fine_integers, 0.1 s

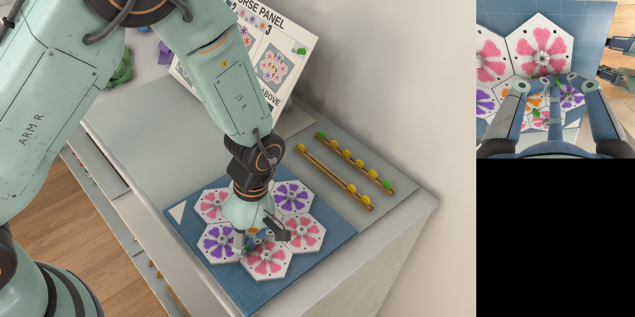R 361 -68 44, -9 -4 -99, -87 50 6, 5, tips 0 -9 146, 12 7 147, -7 3 146. Base. Camera 74 -425 776, 41 54 -73, 79 -61 -1
36148,-6826,4383,15273,-26275,-183,462,0,-927,14566,1198,676,14705,-740,279,14559,0,0,0

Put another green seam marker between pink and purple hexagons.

36148,-6827,4371,15271,-26275,-185,1010,0,-1334,14565,1453,827,14707,-1044,429,14552,-7,7,0
